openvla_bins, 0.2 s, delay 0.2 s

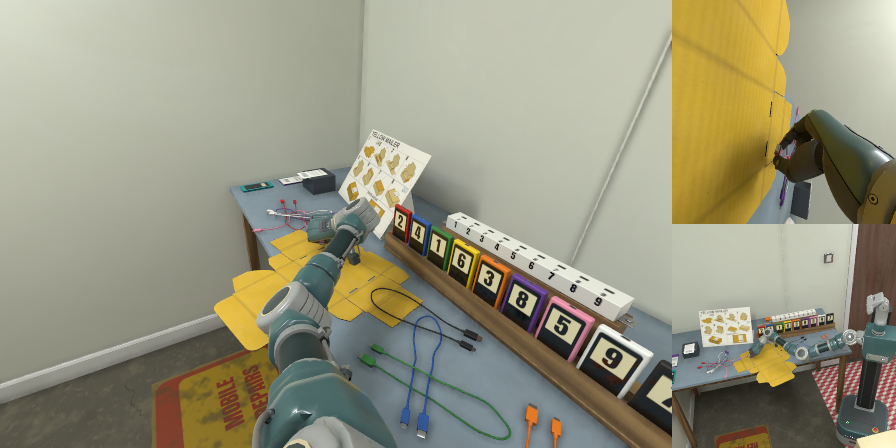R -42 50 927, 0 29 96, -100 0 0, 3, tips 16 35 123, 16 60 124, 7 45 62, -10 43 56, -22 42 51. Base. Head -84 28. Camera 1318, 0 -88 -47

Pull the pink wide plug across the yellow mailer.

127 128 129 128 128 128 0 128 128 128 128 128 128 128 128 128 128 128 128 128 128 128 128 128 128 128 128
